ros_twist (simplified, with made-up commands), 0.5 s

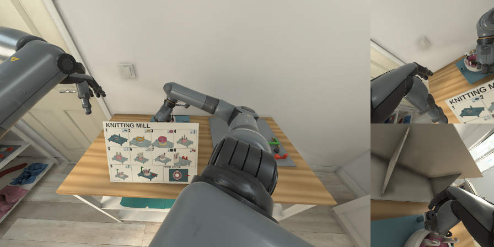R 475 -445 919, 14 -2 -99, 13 99 0, 29, tips 17 24 123, 26 69 125, 6 70 124, -13 40 67. L 604 -232 1165, 0 1 -100, -65 76 0, 96, tips 17 13 122, 29 -106 123, 6 -107 125, -18 -107 121. Base. Head -58 42. Camera 94 -71 1420, 39 -63 -67, -85 -53 0

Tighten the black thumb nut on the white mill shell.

right_twist: {linear: {x: 0.000, y: 0.000, z: 0.000}, angular: {x: 0.00, y: 0.00, z: 0.00}}
right_gripper: {position: 0.010}
right_thumb: {thumb_x: 0.002, thumb_y: 0.023, thumb_z: -0.005}
right_index: {index_x: -0.002, index_y: -0.017, index_z: -0.003}
right_middle: {middle_x: 0.000, middle_y: -0.017, middle_z: -0.003}
right_ring: {ring_x: 0.000, ring_y: 0.000, ring_z: -0.005}
left_twist: {linear: {x: 0.000, y: 0.000, z: 0.000}, angular: {x: 0.00, y: 0.00, z: 0.00}}
left_gripper: {position: 0.096}
left_thumb: {thumb_x: 0.000, thumb_y: 0.000, thumb_z: 0.000}
left_index: {index_x: 0.000, index_y: 0.000, index_z: 0.000}
left_middle: {middle_x: 0.000, middle_y: 0.000, middle_z: 0.000}
left_ring: {ring_x: 0.000, ring_y: 0.000, ring_z: 0.000}
cmd_vel: {linear: {x: 0.000, y: 0.000}, angular: {z: 0.000}}
head: {pan: 0.00, tilt: 0.00}
